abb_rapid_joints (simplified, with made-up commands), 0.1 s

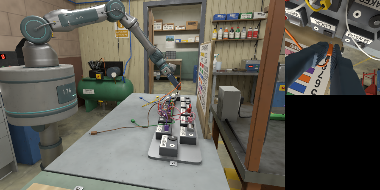R joints -37 68 72 -68 33 96, 715 367 1001, 62 -16 -77, 7 99 -15, 10. Torso joints 411. Base. Camera 735 -749 1237, -22 94 -25, 97 22 -2
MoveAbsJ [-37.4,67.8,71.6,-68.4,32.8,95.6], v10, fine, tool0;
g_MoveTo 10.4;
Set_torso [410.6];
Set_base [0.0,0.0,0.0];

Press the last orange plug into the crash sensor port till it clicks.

MoveAbsJ [-36.8,74.0,62.9,-75.2,28.5,107.3], v400, fine, tool0;
g_MoveTo 0.0;
